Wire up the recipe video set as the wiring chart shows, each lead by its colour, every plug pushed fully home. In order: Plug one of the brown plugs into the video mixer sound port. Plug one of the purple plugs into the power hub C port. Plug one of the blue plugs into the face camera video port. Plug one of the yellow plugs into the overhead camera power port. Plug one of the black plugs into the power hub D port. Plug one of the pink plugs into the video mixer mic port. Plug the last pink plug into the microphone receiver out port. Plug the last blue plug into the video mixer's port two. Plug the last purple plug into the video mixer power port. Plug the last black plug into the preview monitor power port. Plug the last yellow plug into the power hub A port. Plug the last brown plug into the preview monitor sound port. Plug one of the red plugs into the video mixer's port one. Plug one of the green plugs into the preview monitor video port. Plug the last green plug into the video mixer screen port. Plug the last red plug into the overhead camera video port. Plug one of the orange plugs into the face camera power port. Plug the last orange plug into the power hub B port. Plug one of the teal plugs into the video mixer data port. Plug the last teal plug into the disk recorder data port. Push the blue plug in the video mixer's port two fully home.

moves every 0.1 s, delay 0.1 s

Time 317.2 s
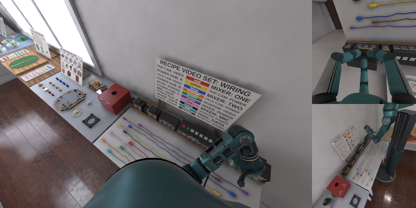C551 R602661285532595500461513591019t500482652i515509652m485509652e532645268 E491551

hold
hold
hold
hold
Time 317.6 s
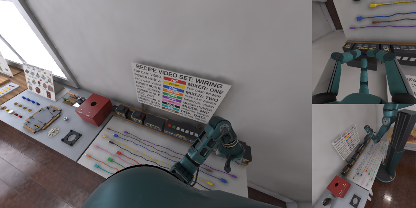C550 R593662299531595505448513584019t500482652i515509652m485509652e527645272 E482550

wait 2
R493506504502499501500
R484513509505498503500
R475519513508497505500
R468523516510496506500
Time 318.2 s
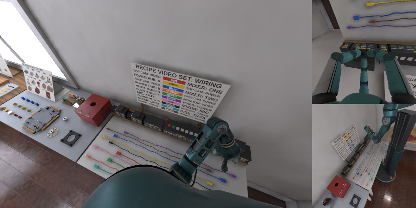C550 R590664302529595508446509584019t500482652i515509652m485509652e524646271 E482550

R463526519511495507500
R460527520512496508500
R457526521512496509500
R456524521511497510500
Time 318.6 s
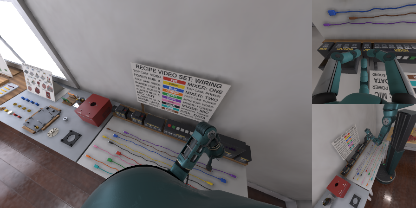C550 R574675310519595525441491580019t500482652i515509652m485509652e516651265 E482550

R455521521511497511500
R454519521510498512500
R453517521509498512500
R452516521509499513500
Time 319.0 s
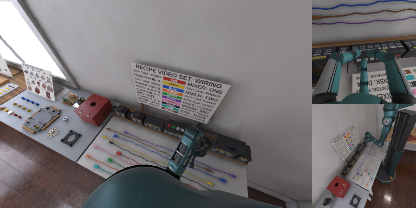C550 R554685319503592540441469575019t500482652i515509652m485509652e509653259 E482550

R452513520508499513500
R451510520507500514500
R450508520506500514500
R450507520505500514500
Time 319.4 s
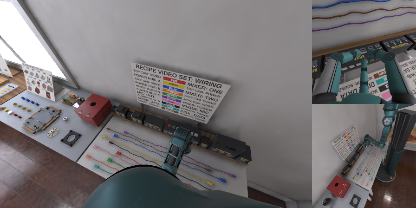C550 R533690328486586550448451570019t500482652i515509652m485509652e504654256 E482550

R450504519504500515500
R449502519503500515500
R449499519502500515500
R449496519501501515500
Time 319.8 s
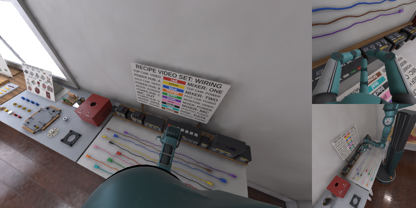C550 R510692336469578555461437567019t500482652i515509652m485509652e502654256 E482550

R449494518499501515500
R449492517498500515500
R449490517498500515500
R449488517497501515500
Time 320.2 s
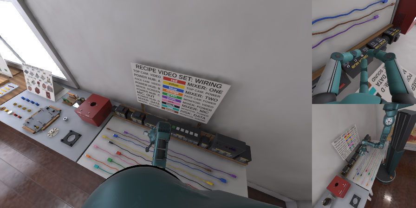C550 R487690344454570554476431569019t500482652i515509652m485509652e501654261 E482550

R450485516495500514500
R450483515494500514500
R450480514494500514500
R451479513493499513500
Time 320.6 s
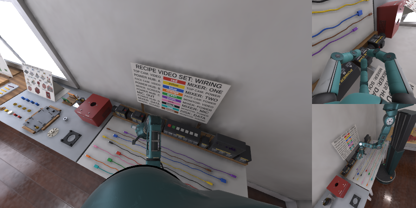C550 R465684350441563550491433574019t500482652i515509652m485509652e498651269 E482550

R452476513492499512500
R452475512491499512500
R453473511490499512500
R455472510490498511500
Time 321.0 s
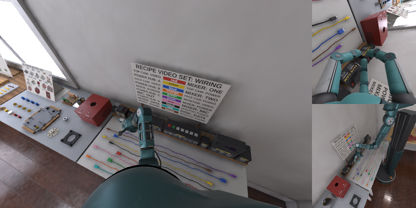C550 R444674354430557543502442581019t500482652i515509652m485509652e493647280 E482550

R461474508491498509500
R468479505492499507500
R479486503495499505500
R488491502497499503500
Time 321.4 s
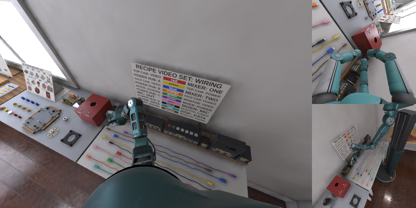C550 R426663357422553534507455589019t500482652i515509652m485509652e488640291 E482550

R495496501
R498498500500500501500
R500500500500500501500
R500500500
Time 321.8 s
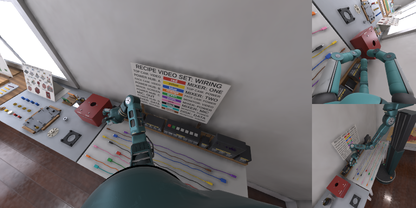C550 R423661358421552532508457590019t500482652i515509652m485509652e486639293 E482550

hold
hold
R500501500
R500505500e500506500
R500512500e500512500
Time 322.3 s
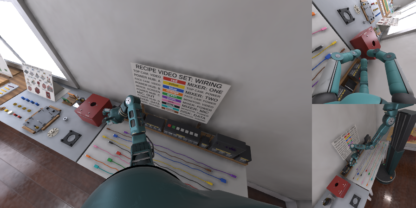C550 R423661358420551532508457590019t500482652i515509652m485509652e486639293 E482550

R500518500e500518500
R500522500e500521500
R500527500e500523499
R500526500e500522499
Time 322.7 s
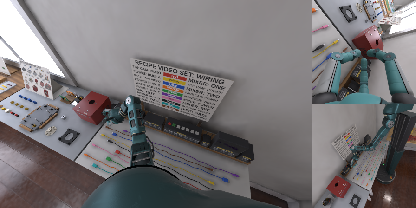C550 R423662358420551531508457590019t500482652i515509652m485509652e486638293 E482550

R500522500e500521500
R500520500e500521500
R500521500e500521500
R500520500e500521500
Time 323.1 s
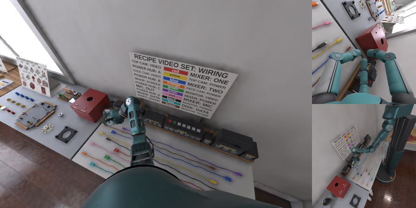C550 R423663358420551532508457590019t500482652i515509652m485509652e486638293 E482550

R500520500e500521500
R500520500e500521500
R500521500e500521500
R500520500e500521500
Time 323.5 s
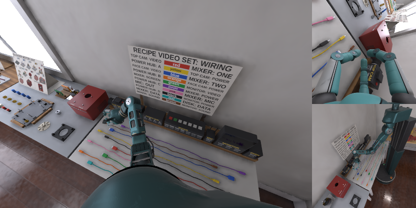C550 R423663358420551532508457590019t500482652i515509652m485509652e486638293 E482550

R500520500e500521500
R500520500e500521500
R500521500e500521500
R500519500e500520501
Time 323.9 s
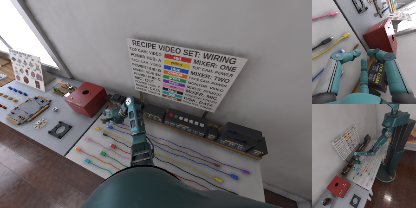C550 R423663358420551532508457590019t500482652i515509652m485509652e486638293 E482550

R500515500e500519501
R500509500e500514501
hold
hold
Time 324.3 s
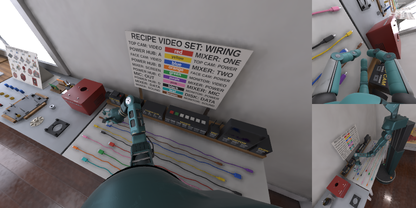C550 R423661358420551532508457590019t500482652i515509652m485509652e486638293 E482550

hold
hold
R496509503
R493517506
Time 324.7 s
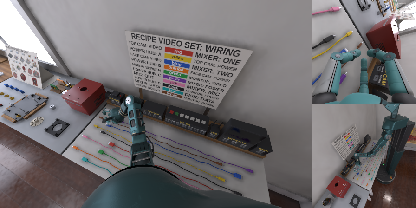C550 R423661358420551532508457590019t500482652i515509652m485509652e486639293 E482550

R490523508
R489525509
R491520507
R495512504
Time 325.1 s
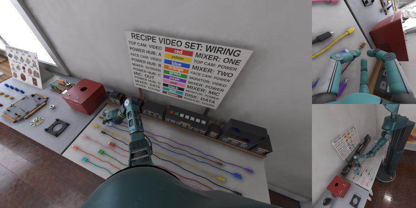C550 R418671361420551531508457590019t500482652i515509652m485509652e484637295 E482550

R498506501
hold
R500501500
hold
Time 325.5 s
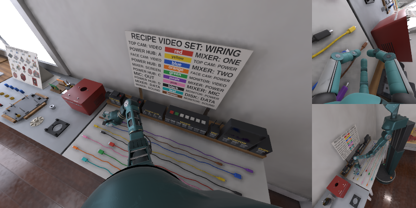C550 R417673362420551531508457590019t500482652i515509652m485509652e483636296 E482550

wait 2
R489501504
R478504509
R473505511
R474506510
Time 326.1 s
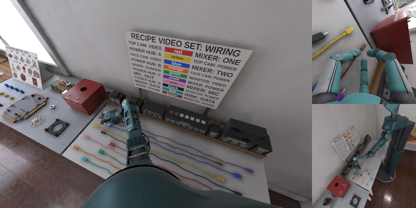C550 R412674364420551531508457590019t500482652i515509652m485509652e480633299 E482550

R481507508
R489509504
R496506502
hold
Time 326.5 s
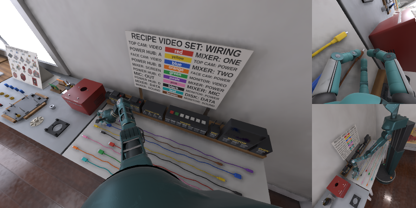C550 R404677367420551531508457590019t500482652i515509652m485509652e475625305 E482550

R500500500
hold
hold
R500502500
R500503500
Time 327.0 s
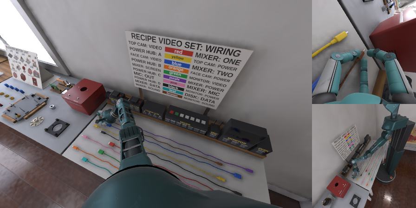C550 R404678367420551531508457590019t500482652i515509652m485509652e475625305 E482550

R500503500
R500503500
R500504500
R500505500
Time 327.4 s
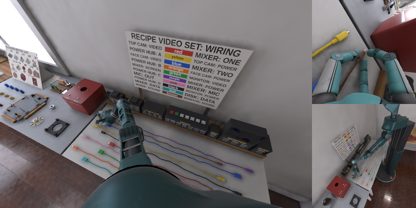C550 R404679367420551531508457590018t500482652i515509652m485509652e475624306 E482550

R500500500m499501501
Rt500499501
hold
hold
